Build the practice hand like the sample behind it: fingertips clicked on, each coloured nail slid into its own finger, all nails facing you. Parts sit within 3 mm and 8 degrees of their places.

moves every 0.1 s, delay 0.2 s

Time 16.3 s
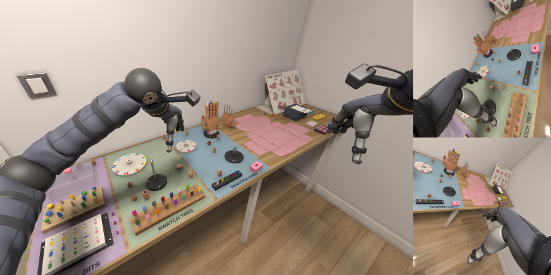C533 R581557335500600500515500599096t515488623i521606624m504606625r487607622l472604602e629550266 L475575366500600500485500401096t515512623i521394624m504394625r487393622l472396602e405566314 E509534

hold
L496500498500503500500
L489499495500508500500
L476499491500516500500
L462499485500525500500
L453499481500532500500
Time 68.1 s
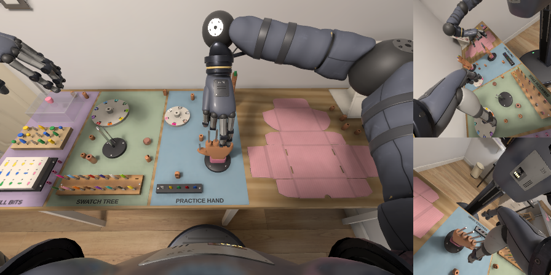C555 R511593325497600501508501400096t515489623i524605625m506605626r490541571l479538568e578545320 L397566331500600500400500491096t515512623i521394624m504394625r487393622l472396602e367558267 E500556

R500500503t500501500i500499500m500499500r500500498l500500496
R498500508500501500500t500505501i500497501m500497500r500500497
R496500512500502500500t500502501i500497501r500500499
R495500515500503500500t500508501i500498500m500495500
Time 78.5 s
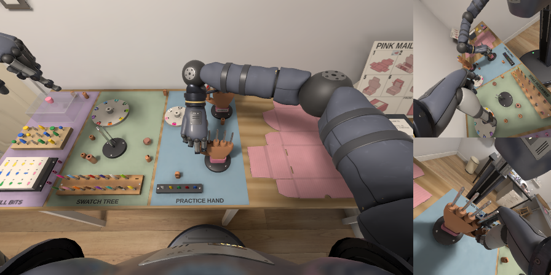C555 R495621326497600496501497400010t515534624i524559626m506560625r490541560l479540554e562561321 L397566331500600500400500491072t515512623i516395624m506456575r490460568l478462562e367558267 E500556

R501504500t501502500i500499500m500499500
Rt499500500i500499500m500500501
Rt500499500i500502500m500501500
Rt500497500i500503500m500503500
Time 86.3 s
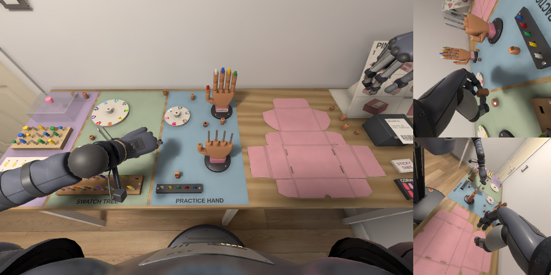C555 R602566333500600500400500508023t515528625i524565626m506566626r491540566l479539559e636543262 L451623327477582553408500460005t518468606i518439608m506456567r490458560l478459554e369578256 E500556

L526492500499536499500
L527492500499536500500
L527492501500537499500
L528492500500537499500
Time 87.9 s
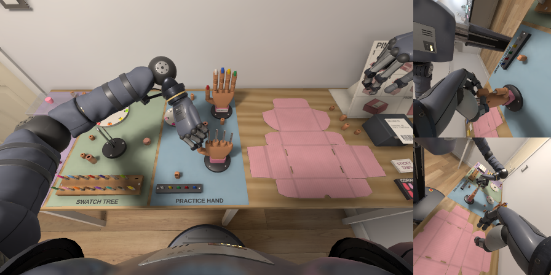C555 R602566333500600500400500508023t515528625i524565626m506566626r491540566l479539559e636543262 L497611325558582501498500600005t518468606i518439608m506456567r490458560l478459554e408579307 E500556

L500502500
hold
hold
hold
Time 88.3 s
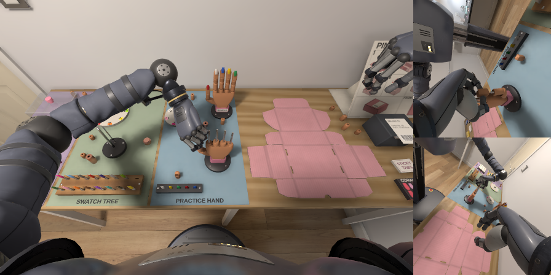C555 R602566333500600500400500508023t515528625i524565626m506566626r491540566l479539559e636543262 L497612326558582501498500600005t518468606i518439608m506456567r490458560l478459554e409580307 E500556

hold
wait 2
L499502500499497499500
L499504500498495497500i501504498r500500499
L499505500499495497500
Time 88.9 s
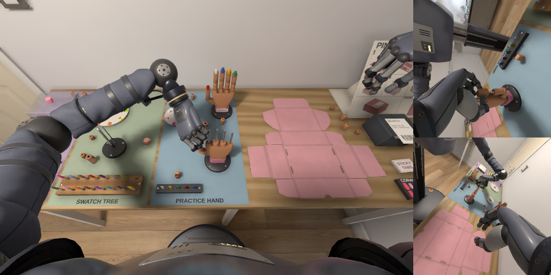C555 R602566333500600500400500508023t515528625i524565626m506566626r491540566l479539559e636543262 L497612326558582501498500600005t518468606i518439608m506456567r490458560l478459554e409580307 E500556

L499505500499497498500
L499505500499498498500
L499505500500499498500
L498505500500500497500
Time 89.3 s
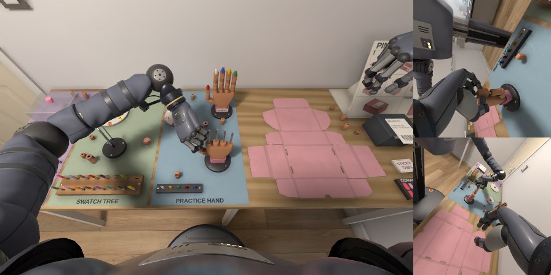C555 R602566333500600500400500508023t515528625i524565626m506566626r491540566l479539559e636543262 L497615326561579503491503600005t517468606i518439607m506456567r490458559l478459554e406583304 E500556

L498503500
L499503500500500499500
hold
hold
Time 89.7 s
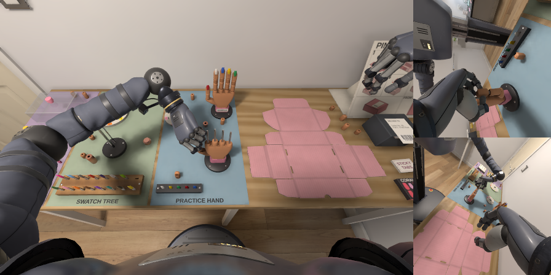C555 R602566333500600500400500508023t515528625i524565626m506566626r491540566l479539559e636543262 L496616326563578503491503600005t517468606i518439607m506456567r490458559l478459554e405584303 E500556

hold
L499503500500500499500t500497499i501505498
L499504500t501491497i502511495
L499507500t502484493i503516491m500500499l500500499
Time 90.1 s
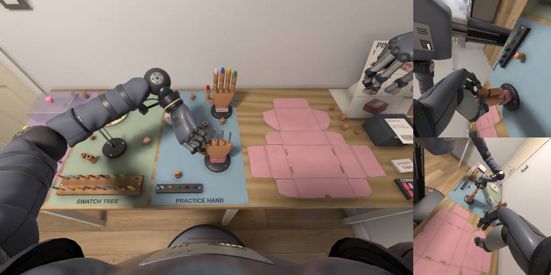C555 R602566333500600500400500508023t515528625i524565626m506566626r491540566l479539559e636543262 L496616326563577503491503600005t517467606i518439607m506456567r490458559l478459554e405584303 E500556

L500509500t503482491i503518489m500499498r499499498l500500498
L500512500500500500500
L500513500m500499498l500499498
L499513500t506483492m500500498r500499499
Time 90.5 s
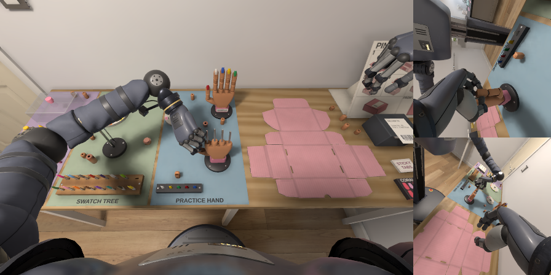C555 R602566333500600500400500508023t515528625i524565626m506566626r491540566l479539559e636543262 L496617326564576504491503600004t514466605i519440607m507456565r490458558l478459553e405585303 E500556

L499512501t506482491i502517491r500499499
L499511501
hold
hold
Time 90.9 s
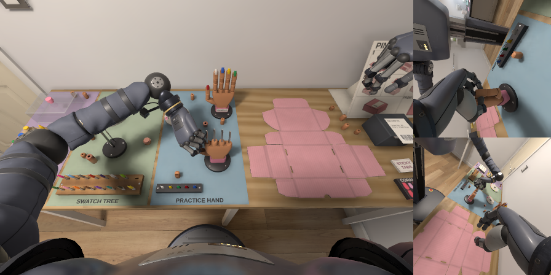C555 R602566333500600500400500508023t515528625i524565626m506566626r491540566l479539559e636543262 L496618326565576504491502600003t513466605i519440606m506455563r490457556l478458551e405586302 E500556

L499508501t506484493i502515493r500500499
L499506501t505490496i501511496
L499505501t502496499i501504499r500500499
L500504500t500501500i501500500r500500501
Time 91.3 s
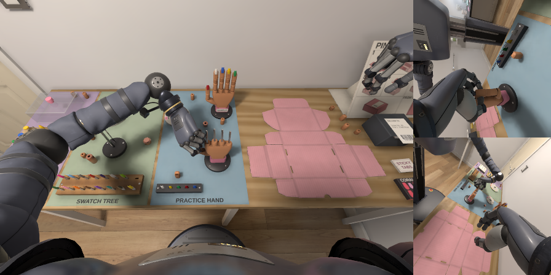C555 R602566333500600500400500508023t515528625i524565626m506566626r491540566l479539559e636543262 L496618326564577503491503600004t513466605i519440606m506455563r490457556l478458551e405586302 E500556

L500503500t500502500i501499500
L500502500t500504501i500498499
L500497501500500501500t500505501i499497500
L501492501500500502500t503506501i499495500m500501505r500501502l501502504
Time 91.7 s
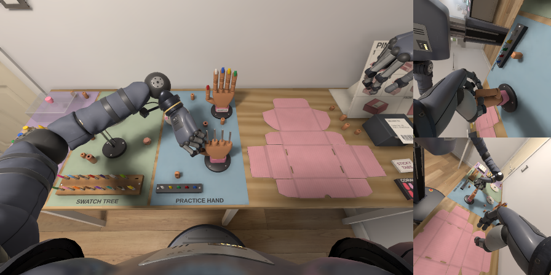C555 R602566333500600500400500508023t515528625i524565626m506566626r491540566l479539559e636543262 L496618326564577504491503600006t512468605i519438607m506455563r490457557l478458551e405586302 E500556

L502483501i498496501m500502508r500503504l500501503
L502477500t504502500m500501509r500501503l501502505
L502480500i499499501r500503504l500500503e500489505
L502487500m500499503r500502503l500500503
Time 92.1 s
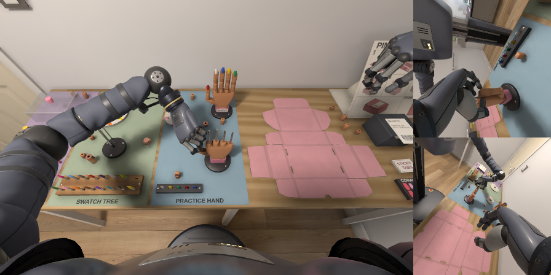C555 R602566333500600500400500508023t515528625i524565626m506566626r491540566l479539559e636543262 L496613326563578504491502600014t515474606i518433607m506457569r490459560l478460554e406584303 E500556

L501494500m500499502r500502503l500500502
L500498500r500500502
Ll501500501
Lr500499501l501500501
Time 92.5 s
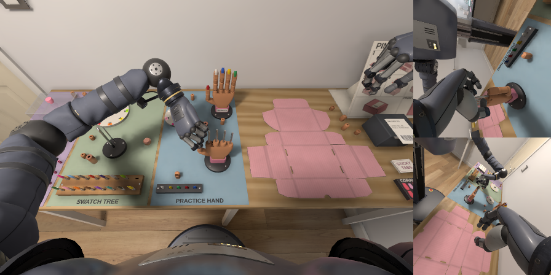C555 R602566333500600500400500508023t515528625i524565626m506566626r491540566l479539559e636543262 L497609326563578504491502600015t517474606i517433608m506456574r490461563l478460558e406581305 E500556

Lr500499501
Lr500499501l500501501
L500501500500501500500r500499501
L500504500500504501500
L500508499501508503500r500500501
L500513499502512504500
L500515499502513505500t501499500i500501500
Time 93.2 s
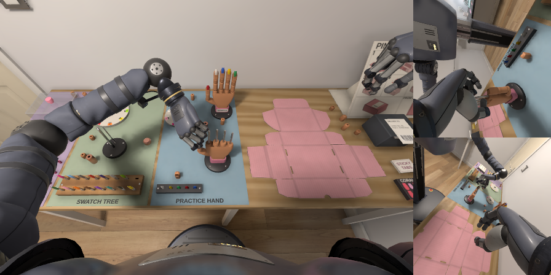C555 R602566333500600500400500508023t515528625i524565626m506566626r491540566l479539559e636543262 L497610326562578502494502600015t517474606i517433608m506456574r490460566l478461559e407581305 E500556

L500514499501510504500
L500511499
L499506499500501500500
L499502499
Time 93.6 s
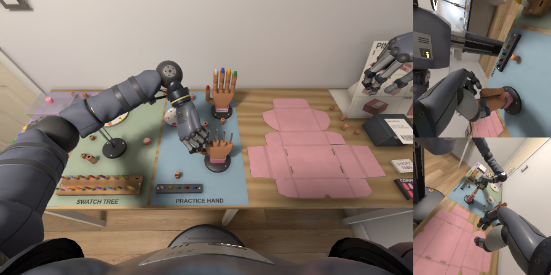C555 R602566333500600500400500508023t515528625i524565626m506566626r491540566l479539559e636543262 L497615325557582494511500599014t517474606i517433608m506456574r490460566l478461559e412581308 E500556

hold
Lt500496500i500504500
Li501505500
Lt500496500i501505500
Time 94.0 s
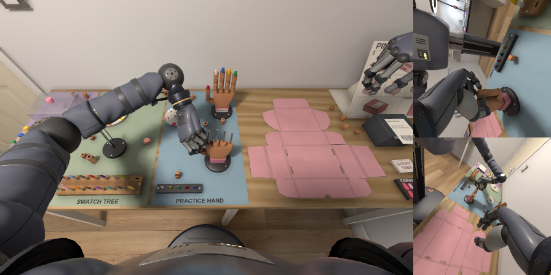C555 R602566333500600500400500508023t515528625i524565626m506566626r491540566l479539559e636543262 L497617325557582493512500599014t517473606i517433608m506456574r490460566l478461559e413582308 E500556

Lt500497500i501505500
hold
Lt500501499i500502499
Lt501497498i501504497m500500498r500499498l501500498
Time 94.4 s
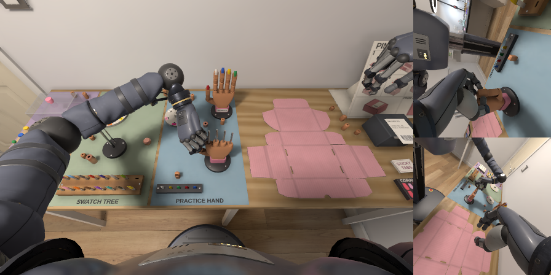C555 R602566333500600500400500508023t515528625i524565626m506566626r491540566l479539559e636543262 L497617325557582493512500599006t517469607i518439608m507456574r490460566l478461559e413582308 E500556

Lt501493496i501507495m500500497r500500497
Li501507496m500500497r500500497l501499497
L500500500500498500500t500491496i501509496m500500497r500500497
L500500500500496500500i502510496m500500497r500500497l501500498
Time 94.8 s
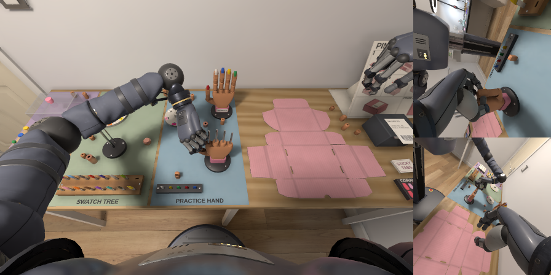C555 R602566333500600500400500508023t515528625i524565626m506566626r491540566l479539559e636543262 L497617325557582493512500599006t518468606i518440607m507456572r490460564l479461558e413582308 E500556

L500500500500494500500m500500497r500500497l500500498
L500500500500493500500t501492496m500500497r500500497l500500498
L500500501500493500500
L500500501500493500500m500500497r500499497l500499498
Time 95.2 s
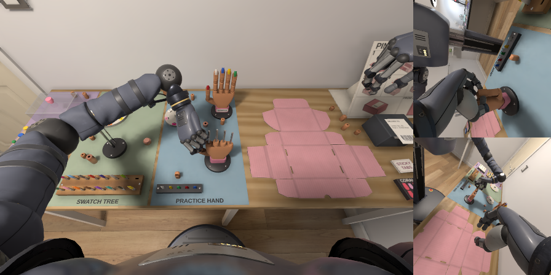C555 R602566333500600500400500508023t515528625i524565626m506566626r491540566l479539559e636543262 L497617325557582497504501600005t517468606i519440608m507456568r490460560l479460554e411583307 E500556

L500500500500493500500
L500500500500493500500m500500497l500499498
L500500500500493500500m500499498r499499498e492498497
L500500500500495500500
